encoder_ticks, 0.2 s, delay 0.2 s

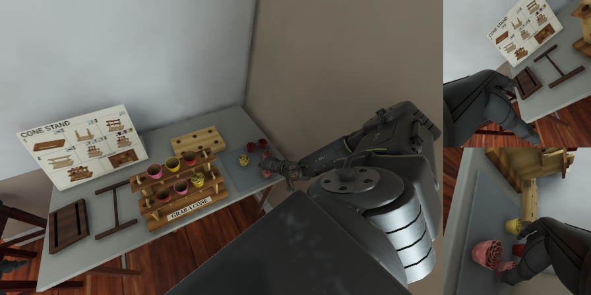R joints 42 81 -111 98 -60 -33 100, 345 -467 86, 35 -45 -82, 80 60 0, 43, tips 13 1 104, 13 77 106, 5 36 62, -8 34 55, -18 33 50. L joints -32 56 19 134 40 -65 30, 376 348 263, 0 0 -100, -100 0 0, 81, tips 13 10 103, 18 -89 104, 3 -89 105, -11 -90 102, -24 -88 86. Torso joints 930. Base. Head -34 52. Camera 114 -44 774, 51 -35 -78, -57 -82 0
2522,2970,787,3167,1371,1671,3181,43,13,1,104,13,77,106,5,36,62,-8,34,55,-18,33,50,1686,2689,2260,3569,2507,1314,2386,81,13,10,103,18,-89,104,3,-89,105,-11,-90,102,-24,-88,86,930,0,0,2048,1656,2634

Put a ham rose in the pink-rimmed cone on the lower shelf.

2516,2964,787,3150,1362,1671,3198,43,12,1,104,13,77,106,5,36,62,-8,34,55,-18,33,50,1686,2689,2260,3569,2507,1314,2386,81,13,10,103,18,-89,104,3,-89,105,-11,-90,102,-24,-88,86,930,0,0,2048,1658,2635
